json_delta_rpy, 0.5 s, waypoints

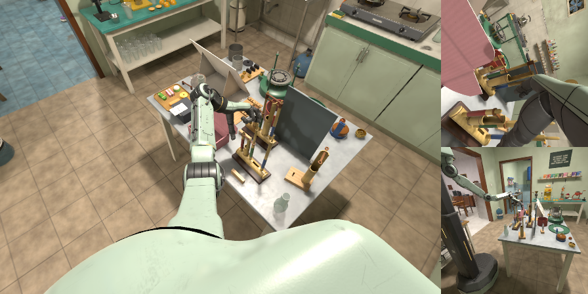R 493 -514 246, -52 -8 -85, -2 -99 10, 115, tips 20 -13 147, 30 125 149, 8 126 150, -13 48 80. Base. Head -39 55. Camera 86 -46 974, 45 -36 -82, -63 -78 0

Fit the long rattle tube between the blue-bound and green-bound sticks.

{"arm": {"position": {"x": -9.7, "y": 4.6, "z": 43.0}, "rotation": {"roll": 2.4, "pitch": -1.7, "yaw": 12.4}, "grip": 0.74, "thumb": {"thumb_x": 0.2, "thumb_y": 19.8, "thumb_z": 1.3}, "index": {"index_x": -0.1, "index_y": -17.9, "index_z": 1.3}, "middle": {"middle_x": -0.1, "middle_y": -15.3, "middle_z": 0.0}, "ring": {"ring_x": 0.0, "ring_y": 0.0, "ring_z": 0.1}}, "base": {"forward": 0.1, "left": 0.0, "turn_left": 0.0}}
